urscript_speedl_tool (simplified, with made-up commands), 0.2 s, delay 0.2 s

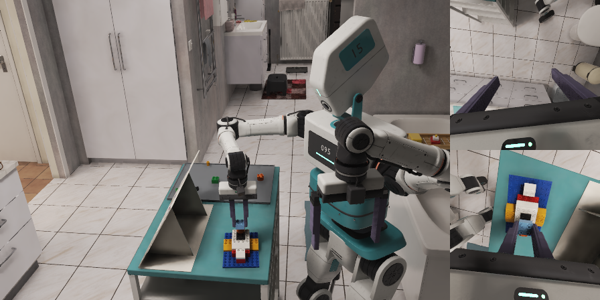R 3 908 1260, 1 100 5, -100 0 4, 30. L 238 617 775, 0 100 0, 99 0 10, 128. Base. Camera 1016, -2 44 90, 100 6 0

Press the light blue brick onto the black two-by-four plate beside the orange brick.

right: speedl(in_tool([0.008, 0.001, 0.005, 0.00, 0.00, 0.00]), a=5)
right: rq_move(255)
left: speedl(in_tool([0.000, 0.000, 0.000, 0.00, 0.00, 0.00]), a=5)
left: rq_move(0)
set_base([0.000, 0.000, 0.00])
